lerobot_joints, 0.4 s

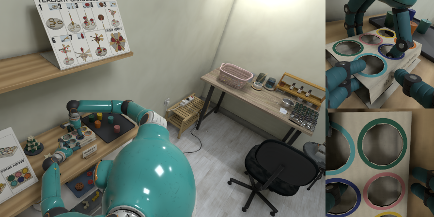R joints 45 58 -31 88 62 -92 58, 495 -378 821, 6 -4 -100, 85 -52 7, 82, tips 0 -50 145, 12 49 147, -12 49 147. L joints 62 0 -53 55 -85 33 -138, 464 -289 841, 7 -92 -39, -97 -15 19, 36, tips 0 28 146, 12 -26 147, -12 -26 146. Torso joints 476. Base. Camera -23 463 1807, 2 -80 -60, -97 -16 17
{"right_j1.pos": 45.0, "right_j2.pos": 58.2, "right_j3.pos": -31.4, "right_j4.pos": 88.0, "right_j5.pos": 62.4, "right_j6.pos": -92.0, "right_j7.pos": 58.2, "right_grip.pos": 65, "right_thumb_x.pos": 0.0, "right_thumb_y.pos": -50.2, "right_thumb_z.pos": 145.4, "right_index_x.pos": 11.5, "right_index_y.pos": 49.3, "right_index_z.pos": 146.7, "right_middle_x.pos": -11.5, "right_middle_y.pos": 48.8, "right_middle_z.pos": 146.9, "left_j1.pos": 61.7, "left_j2.pos": -0.2, "left_j3.pos": -53.1, "left_j4.pos": 54.9, "left_j5.pos": -85.5, "left_j6.pos": 33.2, "left_j7.pos": -138.5, "left_grip.pos": 29, "left_thumb_x.pos": 0.0, "left_thumb_y.pos": 27.6, "left_thumb_z.pos": 145.9, "left_index_x.pos": 11.5, "left_index_y.pos": -25.8, "left_index_z.pos": 146.6, "left_middle_x.pos": -11.5, "left_middle_y.pos": -25.7, "left_middle_z.pos": 146.3, "t1.pos": 475.8, "forward.pos": 0.0, "left.pos": 0.0, "turn_left.pos": 0.0}

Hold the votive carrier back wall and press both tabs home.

{"right_j1.pos": 43.4, "right_j2.pos": 58.7, "right_j3.pos": -31.6, "right_j4.pos": 91.1, "right_j5.pos": 59.9, "right_j6.pos": -90.4, "right_j7.pos": 60.3, "right_grip.pos": 48, "right_thumb_x.pos": 0.0, "right_thumb_y.pos": -35.3, "right_thumb_z.pos": 144.9, "right_index_x.pos": 11.5, "right_index_y.pos": 38.2, "right_index_z.pos": 146.2, "right_middle_x.pos": -11.5, "right_middle_y.pos": 38.2, "right_middle_z.pos": 146.3, "left_j1.pos": 61.7, "left_j2.pos": -0.3, "left_j3.pos": -53.0, "left_j4.pos": 54.5, "left_j5.pos": -85.3, "left_j6.pos": 33.3, "left_j7.pos": -138.8, "left_grip.pos": 29, "left_thumb_x.pos": 0.0, "left_thumb_y.pos": 27.6, "left_thumb_z.pos": 145.9, "left_index_x.pos": 11.5, "left_index_y.pos": -26.6, "left_index_z.pos": 146.7, "left_middle_x.pos": -11.5, "left_middle_y.pos": -25.8, "left_middle_z.pos": 146.2, "t1.pos": 475.7, "forward.pos": 0.0, "left.pos": 0.1, "turn_left.pos": 0.0}
